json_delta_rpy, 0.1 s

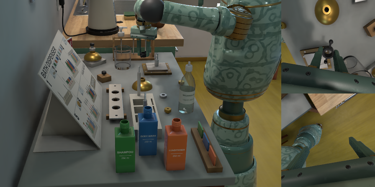R 215 -410 262, 1 0 -100, 0 -100 0, 110. L 429 67 123, 0 1 -100, 100 -9 0, 29. Base. Camera 106 1564 651, 20 -88 -43, -97 -22 1

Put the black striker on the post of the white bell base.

{"left": {"position": {"x": -7.2, "y": -19.9, "z": -0.2}, "rotation": {"roll": 0.1, "pitch": 0.1, "yaw": 3.8}, "grip": 0.00}}
